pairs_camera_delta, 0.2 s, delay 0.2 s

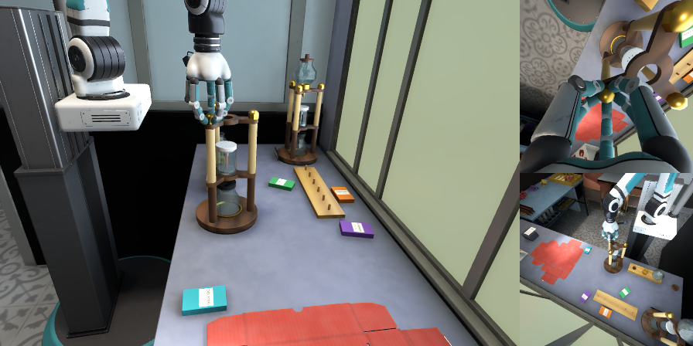R -123 -138 733, -4 90 44, 97 14 -21, 21, tips 0 -19 146, 18 -5 146, 11 14 146, -11 15 146, -18 -5 146. Base. Camera 531, 4 -90 -43

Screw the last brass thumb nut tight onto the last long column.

position x=-1 y=-1 z=+0 rotation rx=-1.8 ry=+44.6 rz=+22.0 grip=-15 thumb thumb_x=+0 thumb_y=+15 thumb_z=-8 index index_x=-21 index_y=+6 index_z=-13 middle middle_x=-12 middle_y=-16 middle_z=-12 ring ring_x=+12 ring_y=-18 ring_z=-13 little little_x=+21 little_y=+5 little_z=-12 | base forward=+0 left=+0 turn_left=+0.0
